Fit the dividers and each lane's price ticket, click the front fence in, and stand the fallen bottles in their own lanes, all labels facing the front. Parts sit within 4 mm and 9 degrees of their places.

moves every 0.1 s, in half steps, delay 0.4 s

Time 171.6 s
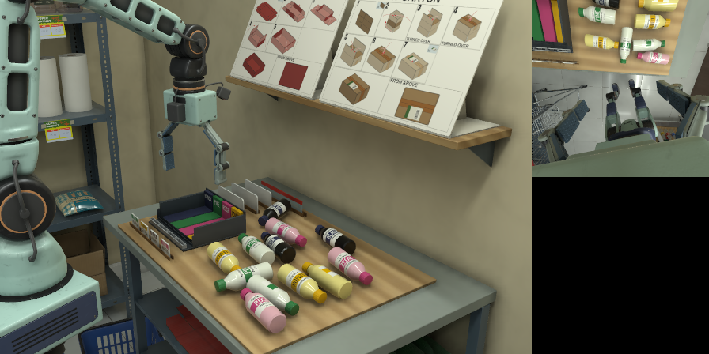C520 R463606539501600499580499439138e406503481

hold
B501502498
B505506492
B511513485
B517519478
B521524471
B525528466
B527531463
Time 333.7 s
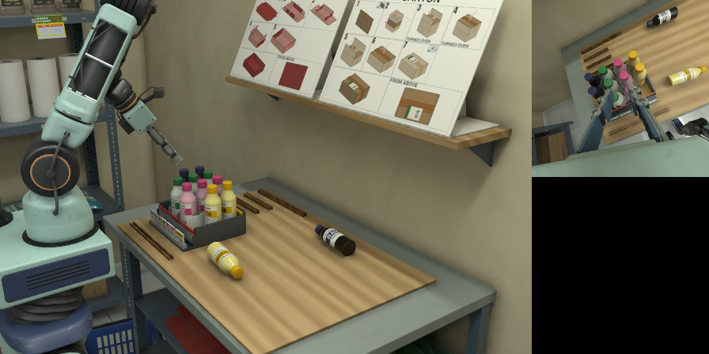C520 R439621623550583524537505407032e436514539

R568504392507542542500
R568512396510544541500
R564530403515544540500
R558554409521546539500
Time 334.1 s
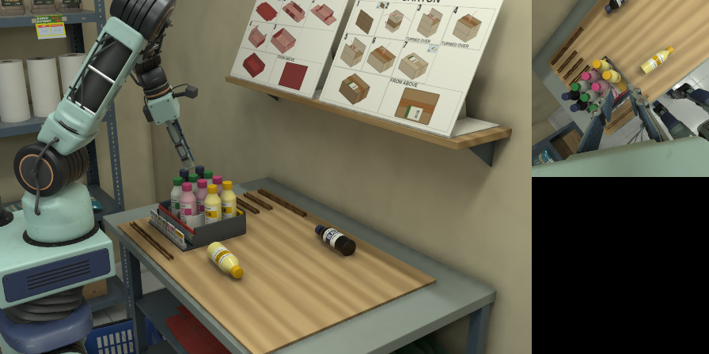C520 R453618602528595512508510401032e449520513

R551578421525546536500
R544594435526544534500
R540604442527544533500
R535604446527544528500
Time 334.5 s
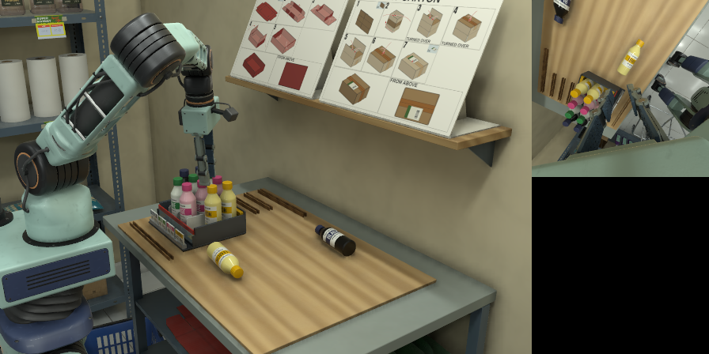C520 R467622580500599516472516405032e454536482

R533604450526544527500
R530592455523538523500
R523568467517528518500
R512540480508516510500
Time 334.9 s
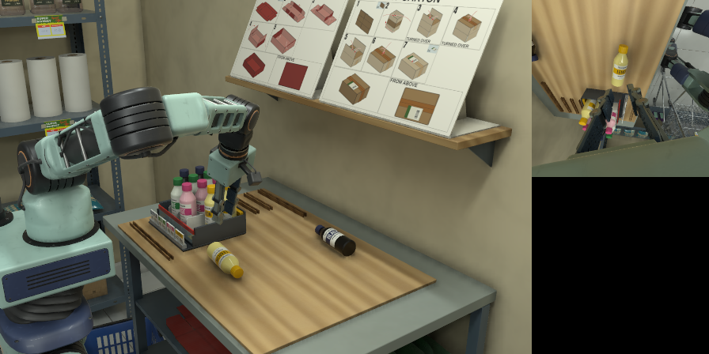C520 R477641564483591539438520425032e452559459

R505518491502508504500
hold
R500500500
hold
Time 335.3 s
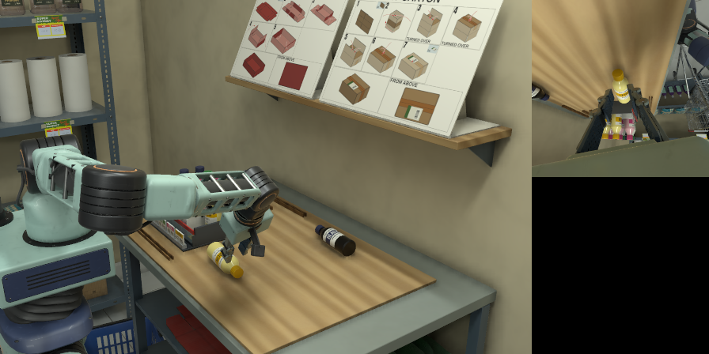C520 R482660555480579558417518447032e444582446

R501508503
R501528510
R501544517500498500500
R500548519
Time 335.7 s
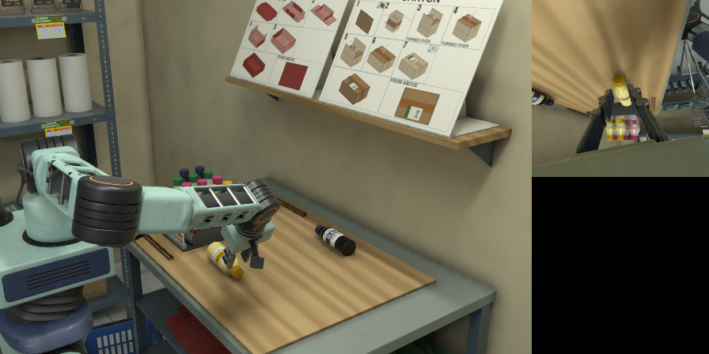C520 R483664554481577561414517452032e443585445

R500540516
R498522508
hold
hold
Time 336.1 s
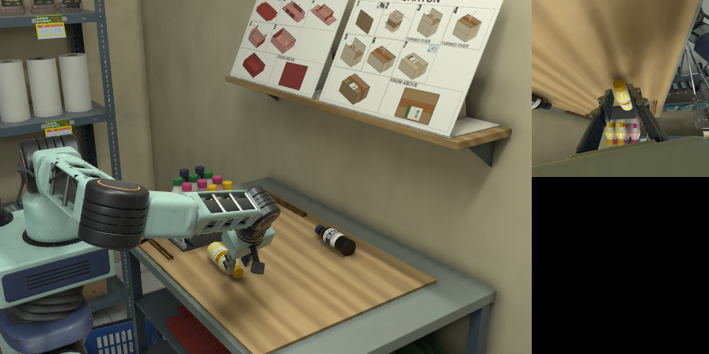C520 R483669556480577561414517451032e446588446

R500498500500500500468
hold
R500500500
hold
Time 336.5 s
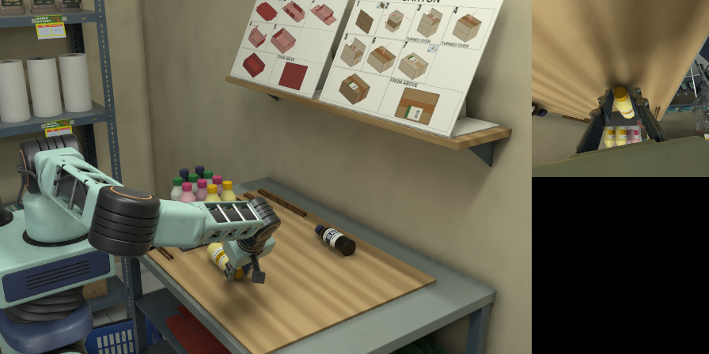C520 R483675558480577561414517451032e448590448

R500500500
R501488503491500495500
R500470507480498488500
R498448515464494478500e538370556
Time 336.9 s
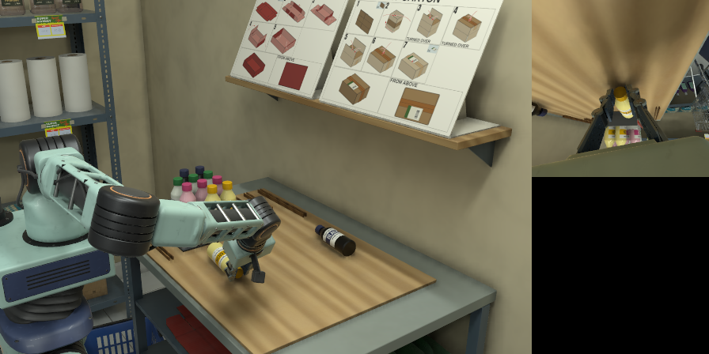C520 R483675558480577561414517451026e448590448

R498430522452490471500e543332594
R492422533444490468500e539316636
R484424542441490466500e526332668
R479424553441486462500e511356689
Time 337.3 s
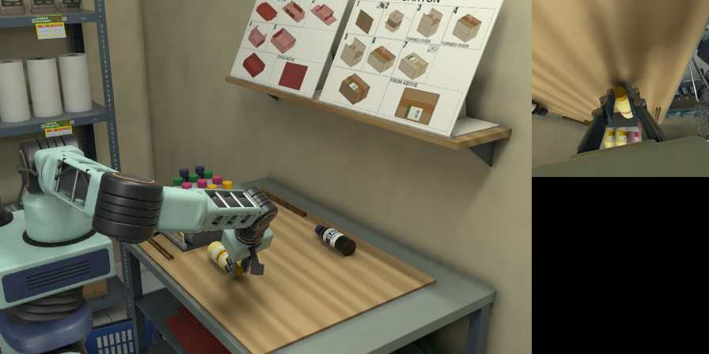C520 R483673558483580557415517450026e450582450

R473426570449472457500e499394687
R468430583456456457500e489430676
R459436590462444458500e478452655
R449438591469438458500e466464636
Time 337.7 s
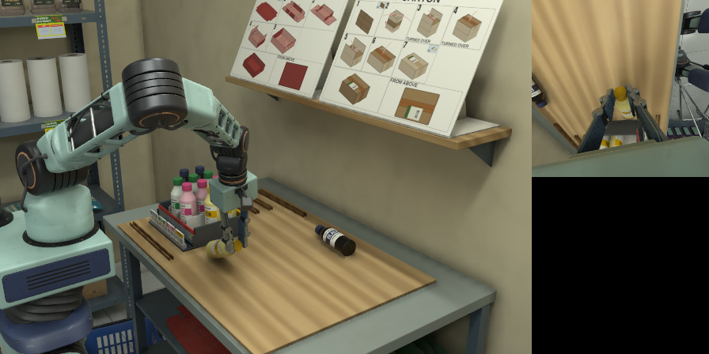C520 R482656564504599517424514437026e458544479

R438440586478436456500e451468615
R427442582483436455500e445472602
R424454575488440458500e448486593
R425466574491446462500e456496591
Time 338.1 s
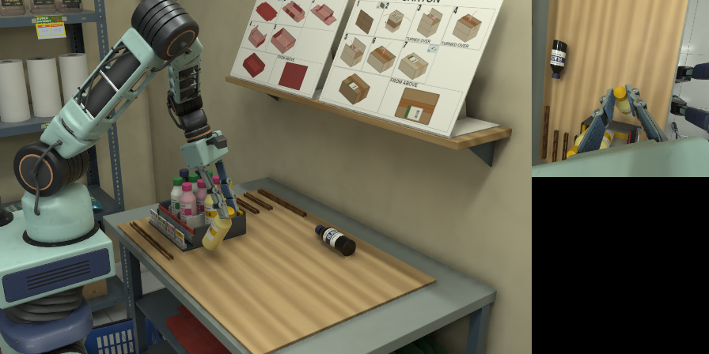C520 R475640582538592488451509413026e456526518

R441484555494464475500e474510573
R457498539498478487500e484516556
R480504521e494510529
R494502506500498500500
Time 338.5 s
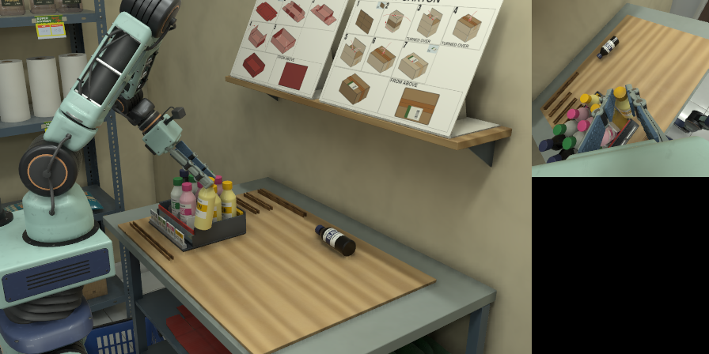C520 R460628601570571502499504400026e445520542

hold
hold
R504512505499500497500
R505528510
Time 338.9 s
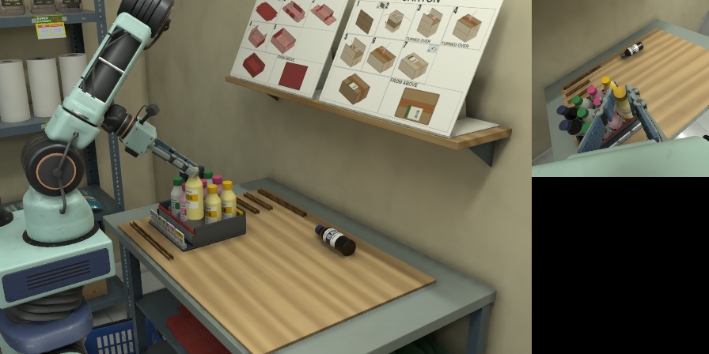C520 R451626610577562515518500402026e441522554

R504544509
R501550503
R501546498e519538535
R500538500e518534528
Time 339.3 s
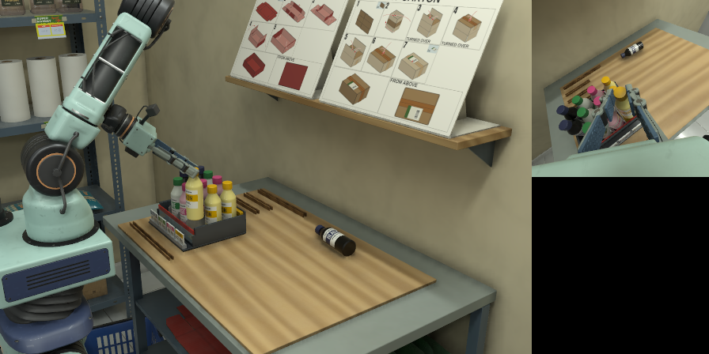C520 R451627610578561514518500402026e441523555

R500528500
R498520499
R498512499
hold
